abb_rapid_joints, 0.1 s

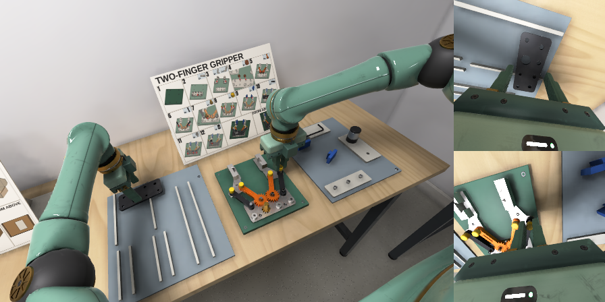R joints 109 22 -110 94 124 -88 96, 500 -81 53, 0 0 -100, -1 -100 0, 14. L joints 81 36 -59 55 112 -117 -36, 625 336 42, 0 -11 -99, 100 0 0, 64. Torso joints 285. Base. Camera 161 178 556, 67 -20 -72, -39 -92 -10
T_ROB_R: MoveAbsJ [109.2,21.6,-109.6,94.2,123.7,-87.5,96.2], vmax, fine, tool0;
T_ROB_R: g_MoveTo 13.8;
T_ROB_L: MoveAbsJ [81.0,35.6,-59.4,55.3,111.7,-117.1,-35.9], vmax, fine, tool0;
T_ROB_L: g_MoveTo 63.7;
Set_torso [285.4];
Set_base [0.0,0.0,0.0];

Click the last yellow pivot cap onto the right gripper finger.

T_ROB_R: MoveAbsJ [109.2,21.7,-109.6,94.4,123.5,-87.4,96.2], vmax, fine, tool0;
T_ROB_R: g_MoveTo 0.0;
Set_base [0.0,0.2,0.0];
